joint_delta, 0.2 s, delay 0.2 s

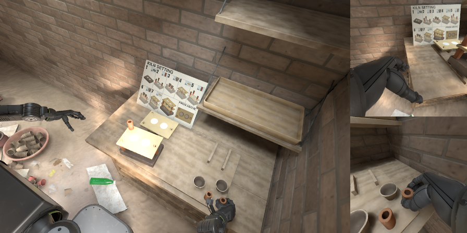R joints 74 99 -100 100 39 -20 115, 470 -563 85, 56 34 -76, 52 -86 0, 20, tips 13 24 104, 17 57 105, 3 58 105, -10 52 102, -23 54 92. L joints 77 90 -95 131 61 -31 78, 435 249 121, 6 -60 -79, -98 -19 7, 75, tips 13 5 105, 18 -83 105, 3 -83 105, -11 -84 103, -23 -81 90. Torso joints 660. Base. Camera 171 -450 897, 58 28 -77, 49 -87 5

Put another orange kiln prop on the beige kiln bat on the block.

R494556662578823413146485t500510497i500494499m500497499r500500500l500500500 L500500500500501500499499t500499500i500500500m500500500r500500500l499497498 B500500500
